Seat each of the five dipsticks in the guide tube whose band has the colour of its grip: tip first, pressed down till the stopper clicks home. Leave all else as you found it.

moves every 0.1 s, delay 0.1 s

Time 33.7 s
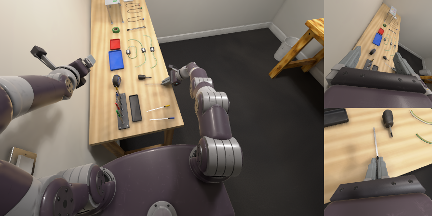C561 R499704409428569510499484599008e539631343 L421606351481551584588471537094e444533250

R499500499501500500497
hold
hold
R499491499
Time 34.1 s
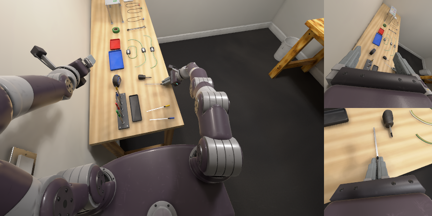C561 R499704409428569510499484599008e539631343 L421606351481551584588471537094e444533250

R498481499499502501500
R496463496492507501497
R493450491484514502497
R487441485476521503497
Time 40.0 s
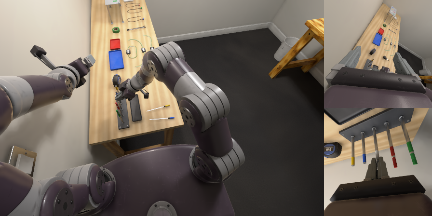C561 R437673358429571498503500400008e500578326 L421605352481551584588471537094e444533250

R500502499500500498519
R499501499
R501497499500500499500
R508493498
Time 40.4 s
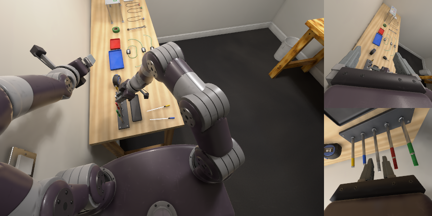C561 R437674357430572498503500400027e501577324 L421605351481551584588471537094e445533249

R517489499498502499500
R530486498491511499500
R542486497482521498500
R551488494476528497500
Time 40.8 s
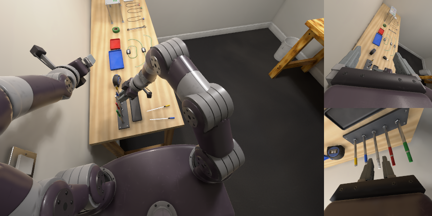C561 R446669357431573499493491401027e507570324 L421605351481551584588471537094e445533249

R554491492472533497500
R553495491470535498500
R552499491469535498500
R550503490470535498500
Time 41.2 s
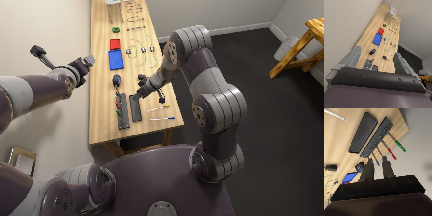C561 R467667354433575501450456426027e519563324 L421605352481551584588471537094e445533250

R549505490470536499500
R547506489470536500500
R545508489470535500500
R544510489470535501500
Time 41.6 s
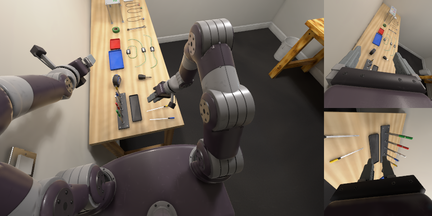C561 R487669351434575502425436483027e531561326 L421605352481551584588471537094e445533250

R543512489469536501500
R540514490469537502500
R537516490469536503500
R534518490470535503500
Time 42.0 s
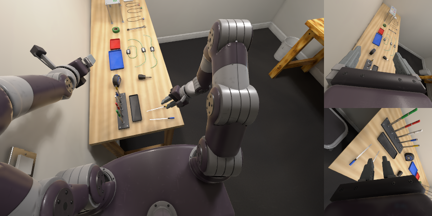C561 R504674347433575503436441549027e544565330 L421605352481551584588471537094e444533250

R531520491470535503500
R523521493473532503500
R517522494477528504500
R510521496482522503500
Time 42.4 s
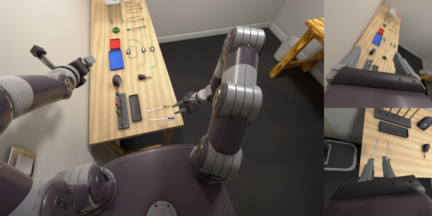C561 R516683344431572505474469591027e556575334 L421605352481551584588471537094e444533250

R504519497486516502500
R500515497492509501500
R499511499
R499505499
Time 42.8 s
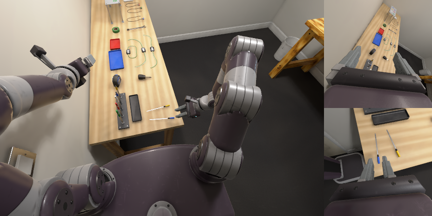C561 R518690343429571506493485599027e558582337 L421605351481551584588471537094e444533249

hold
hold
R497503499
R493508500500500499493
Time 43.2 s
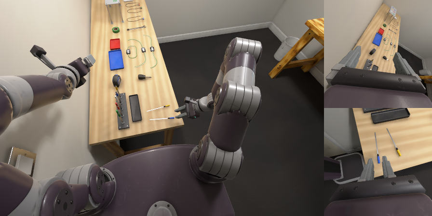C561 R517692343430571506493484599027e558583337 L421605352481551584588471537094e444533250

R489516500
R487522501
R488522500
R490519500
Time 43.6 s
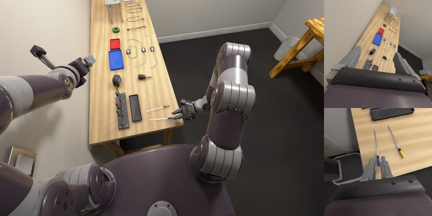C561 R512700344430571506493485599020e553591341 L421605351481551584588471537094e444533249

R493513499
R496507499
hold
hold
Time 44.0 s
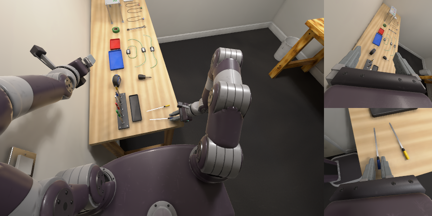C561 R510704344430571506493484599020e552595342 L421605351481551584588471537094e444533249

hold
R499500499500500500491
hold
R500500500501500500495
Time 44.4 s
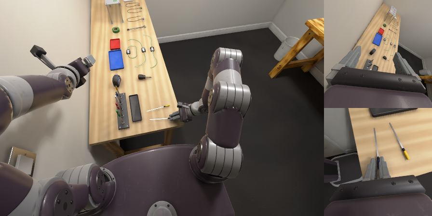C561 R510704344430571506493485599011e551595342 L421605352481551584588471537094e444533250

hold
R500499499500500500497
hold
R500500499500500500497
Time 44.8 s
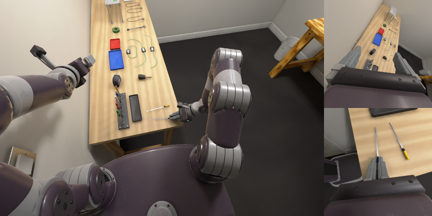C561 R510704344430571506493484598007e552595342 L421605351481551584588471537094e444533250

hold
hold
R499491500
R498480500501499500500
R495464501507493499500
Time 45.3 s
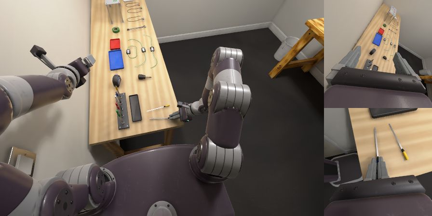C561 R510700344430571506492484598007e551591341 L421605351481551584588471537094e444533249

R490452502513486498500
R483443505520479498500
R476441507525474498500
R470445508528470497500
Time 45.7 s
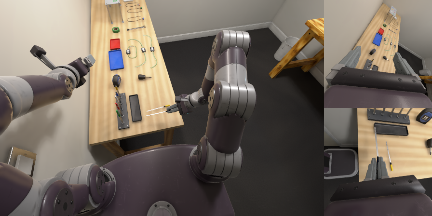C561 R504679346431572507466459585007e543569333 L421605352481551584588471537094e444533250

R465449510530468497500
R462455511530467497500
R460459511531467497500
R459463512532467497500
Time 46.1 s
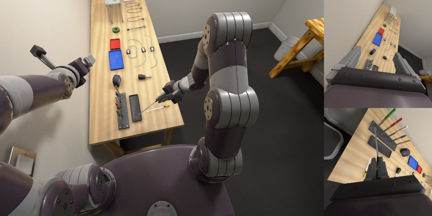C561 R488660351432573507434435537007e531554321 L421605352481551584588471537094e445533250

R458466512532466497500
R457470512531466497500
R456472512532466497500
R455475512532466497500
